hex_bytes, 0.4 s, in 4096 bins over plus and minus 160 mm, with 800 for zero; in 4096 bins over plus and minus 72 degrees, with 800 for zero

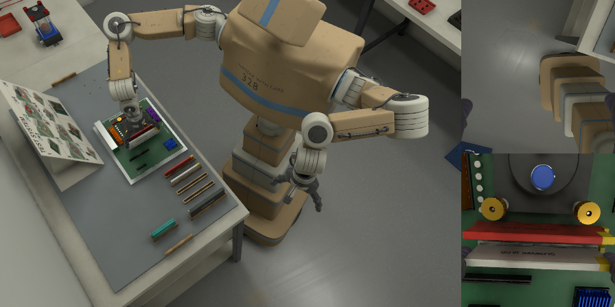R -360 1319 778, 0 100 0, 80 0 60, 126, tips 0 -73 146, 0 71 146. L 184 1028 407, 0 100 0, -84 0 54, 126, tips 0 75 146, 0 -74 147. Base. Camera 1388, 0 88 47, 100 0 0

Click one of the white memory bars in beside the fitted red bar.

8028037E08008008001D4800800800800800800800800800800800800000800800800800800800800800800
